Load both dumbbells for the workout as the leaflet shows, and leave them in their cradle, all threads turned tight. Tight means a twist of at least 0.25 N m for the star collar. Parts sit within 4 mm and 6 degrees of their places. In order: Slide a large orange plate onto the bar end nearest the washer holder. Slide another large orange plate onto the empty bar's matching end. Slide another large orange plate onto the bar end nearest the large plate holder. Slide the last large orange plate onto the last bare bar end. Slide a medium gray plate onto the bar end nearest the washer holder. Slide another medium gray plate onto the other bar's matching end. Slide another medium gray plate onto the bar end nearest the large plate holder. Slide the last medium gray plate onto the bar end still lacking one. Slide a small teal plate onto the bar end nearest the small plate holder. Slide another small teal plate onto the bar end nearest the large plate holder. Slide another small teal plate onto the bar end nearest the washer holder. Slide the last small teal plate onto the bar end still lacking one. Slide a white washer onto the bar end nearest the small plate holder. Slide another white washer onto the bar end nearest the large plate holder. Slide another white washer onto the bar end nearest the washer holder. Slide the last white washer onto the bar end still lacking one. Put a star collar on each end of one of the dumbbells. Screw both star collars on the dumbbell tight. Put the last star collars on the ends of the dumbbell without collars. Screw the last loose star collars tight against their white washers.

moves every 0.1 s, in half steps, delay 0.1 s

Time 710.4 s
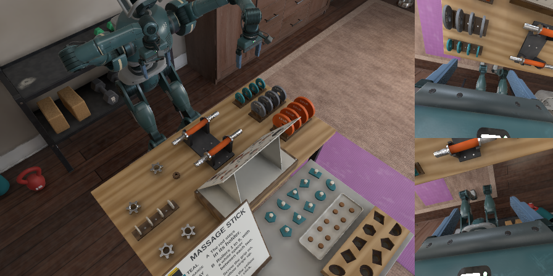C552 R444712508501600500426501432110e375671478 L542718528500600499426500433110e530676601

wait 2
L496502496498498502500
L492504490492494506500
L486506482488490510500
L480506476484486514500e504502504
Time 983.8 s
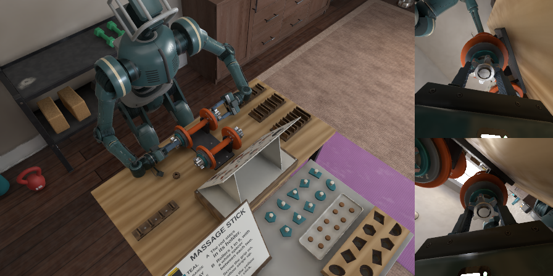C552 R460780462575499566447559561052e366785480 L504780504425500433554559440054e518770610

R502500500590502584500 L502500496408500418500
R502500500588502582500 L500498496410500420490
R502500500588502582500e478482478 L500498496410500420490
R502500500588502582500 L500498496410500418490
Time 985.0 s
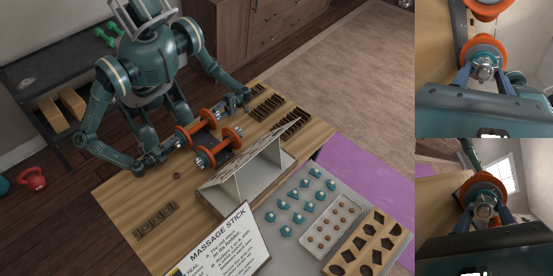C552 R460780463575498566512402483053e353772463 L504781503426500433487402515053e499784600

hold
hold
R500500500488500492500 L500500500512500510500
R500500500456500460500e512520522 L500500500544500540500
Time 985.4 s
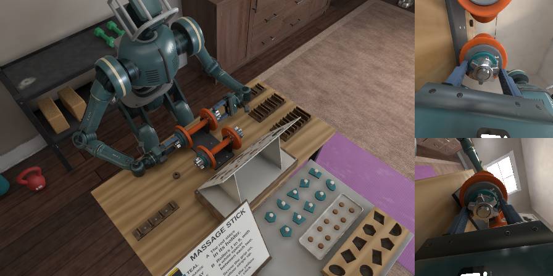C552 R460780463575499566513402484068e353772463 L504781503426500433486402516068e499784599

R500500500426498432500 L500500500574500568500
R500500500414498422500 L500500500586498580500
R500500500410498420500 L500500500590498582500
R500500502412498420500 L500500500588500582500
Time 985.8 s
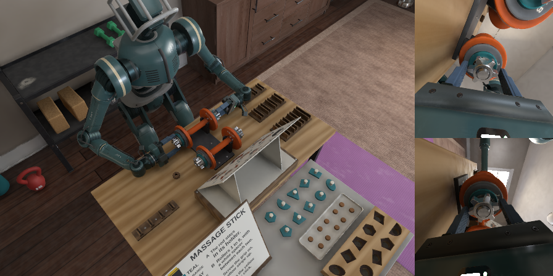C552 R460780463575500566466414538068e357778470 L504781503426500433534414462068e505780604

R500500502412498418500 L500500500588500582500
R500500500410498418500 L500500500590500582500
R500502500412500418500e528524532 L500500500590500582500e540468518
R502500500410500418500 L500500500590500582500
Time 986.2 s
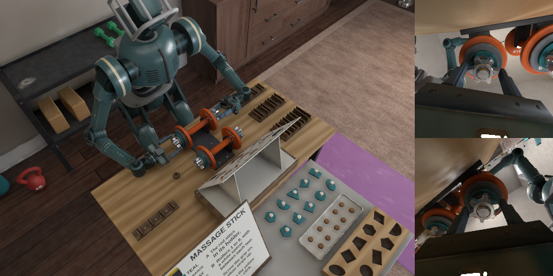C552 R460780463575500566434486574068e362783477 L504781503426500433566486426068e513774607

R502500500412498420500 L500500502588500580500
R500500500410498420500 L500498500588500580500
R500500500412498418500 L500500500588498580500
R500500500410498418500e528514524 L502500500590498582500
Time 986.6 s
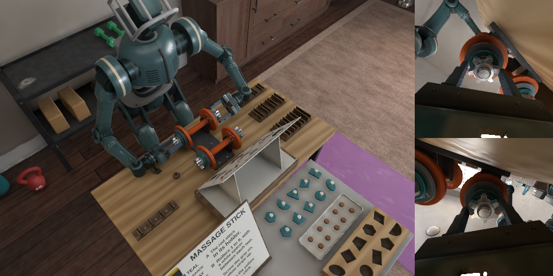C552 R460780463575500566452568555068e368786481 L504780503426500433549568446068e521767610

R500500500422500430500 L500500502578500572500
R500500502454500458500 L502500500546500542500
R500500500486500486460 L500500500514500512460
R500500500498500500460 L500500500500500500460
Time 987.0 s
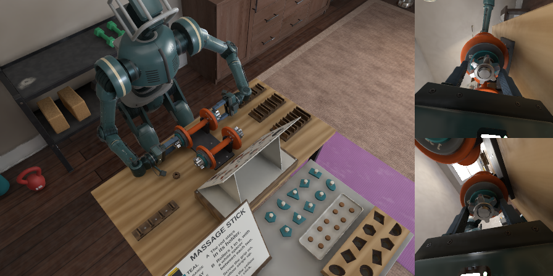C552 R460780463575499566486598517068e371788484 L504781503426500433514598484068e524764610

R500500500500500502460 L500500500500500500460
R500500500500498500490 L500500500500500500460
R500500500500500500490 L500500500498500500490
R500500500500500500490 L500500498500500500490
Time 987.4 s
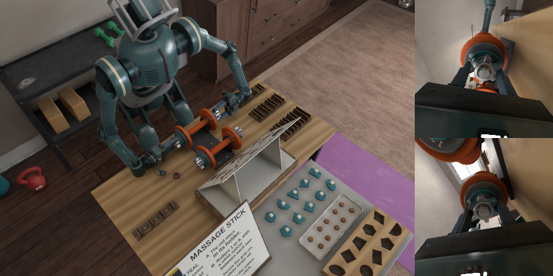C552 R460780463575500566487598516052e371788484 L504781503426500433514598485054e524764610

R502500500512500510490 L500500498490500490490
R502500500544500540500 L500500498456500460490
R502500500572500566500 L500498498426500434490
R502500500584502576500 L500498498414500424490
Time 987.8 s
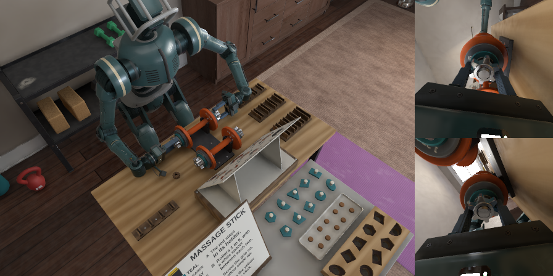C552 R460780463575499566469588536052e368787482 L504781503425500433532588465053e521767610

R502500500584502578500e480490484 L500498496414500422490
R502500500586502580500 L500498496412500420500
R502500500584502578500 L500498496412500422500
R502500500584502580500 L502498496412500422500
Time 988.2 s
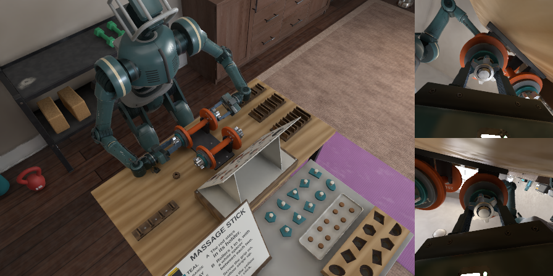C552 R460780463575499567435521573052e364784478 L504781503426500433565522427052e514773608

R502500500584502578500 L502498496414500422500
R502500500584502580500 L502498496412500422500
R502500500584502580500 L502498496412500420500
R502500500584502580500 L502498496412500420500
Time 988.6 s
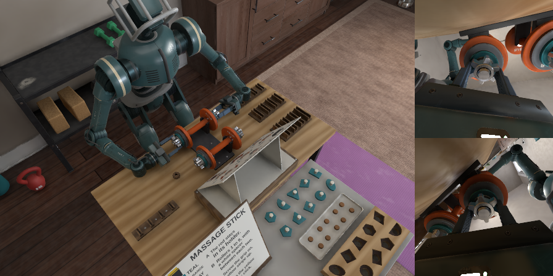C552 R461780463575499567442449564052e360781473 L504781503426500433558449436052e508778606

R502500500584502580500e480476474 L502498496414500422500
R502500500584502580500 L502498496414500420500
R502500500572502570500 L502498496424500430500
R500500500542500542500 L502498498456500458500
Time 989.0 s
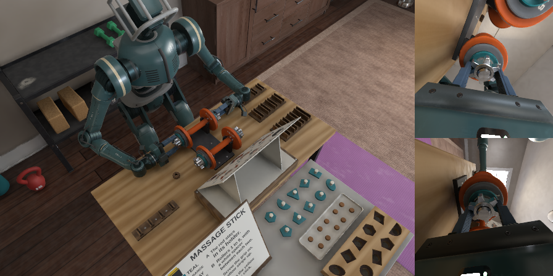C552 R461780463575498566494400504052e355775466 L503781503426500433505400495052e500784600

R500500500512500516500 L502498498486500486500
hold
hold
R500500500506500510500 L502498498492500492500
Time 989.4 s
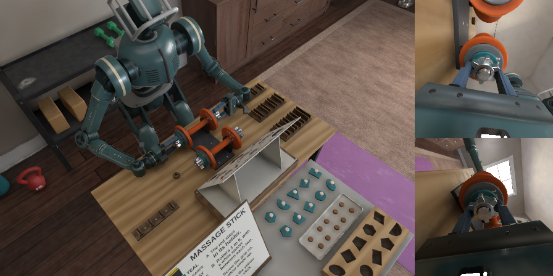C552 R461780463575498566504400492052e355774465 L503781503426500433495400507052e499784600

R500500500512500516500 L502498498486500486500
L502498498488500488500
hold
R500500500504500508500
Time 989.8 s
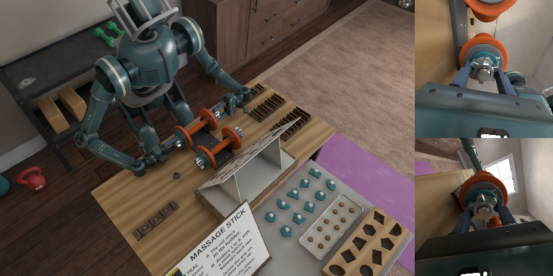C552 R461780463575498566508401488052e354774465 L503781503425500433490401511052e499784600

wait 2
R500500500504498508516 L502498498496498494516
hold
R500500500502500506500
hold
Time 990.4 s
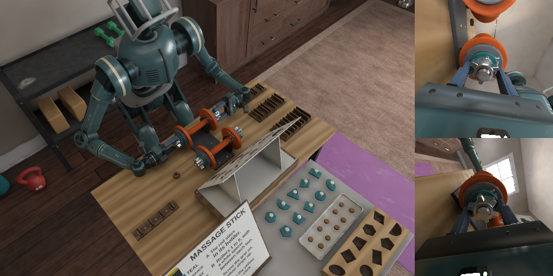C552 R461780463575499566510401486063e354773464 L504781503426500433489401512062e499784600

hold
hold
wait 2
L500502500
hold
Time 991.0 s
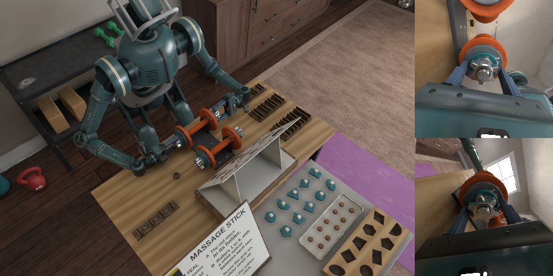C552 R461780463575500566512402486068e354773464 L504781503426500433488402513068e499784600

hold
hold
R484498486 L514498514
R470492474 L530492528
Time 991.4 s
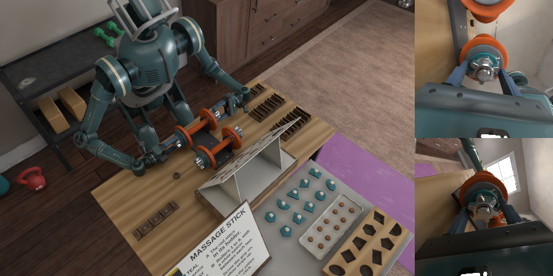C552 R460780462575500566512402486068e353773464 L505781504426500433488402513068e499784600

R466468470 L538470536
R470438470 L538444534
R468414470 L536418534
R466406470e474462478 L532404530
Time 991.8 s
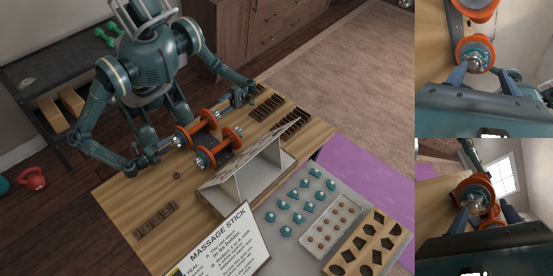C552 R452768456575500566512402486068e347766460 L513770511426501433487402513068e504780604

R472418474 L524414522
R482440482 L514436512
R492468490 L506466506
hold
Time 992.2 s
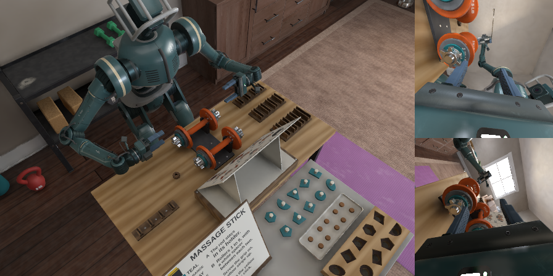C552 R448755452575500566512402487068e344761457 L516756514426501433487402513068e509777606

hold
hold
hold
hold
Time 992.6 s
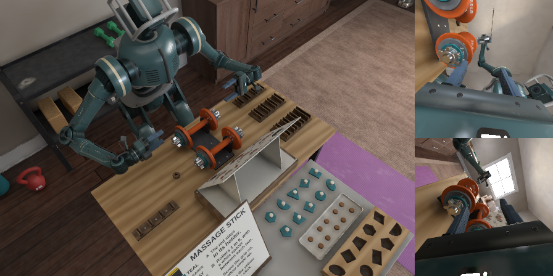C552 R448755451575500566511402486068e344760457 L516756514426500433487402513068e510777606

hold
hold
hold
hold
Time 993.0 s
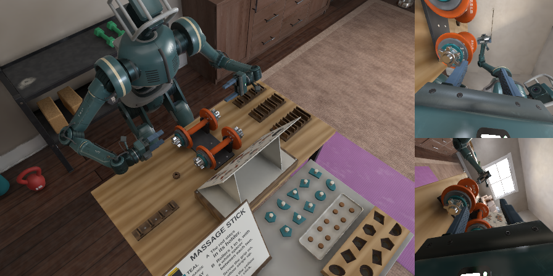C552 R448755451575499566511402486068e344760457 L516756514426500433487402513068e510777606

hold
hold
hold
hold
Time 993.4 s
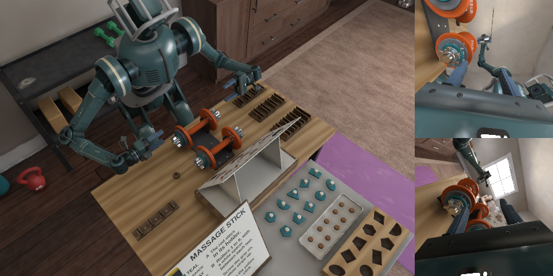C552 R448755451575499566511402486068e344760457 L516756514426500433488402513068e510777606

done
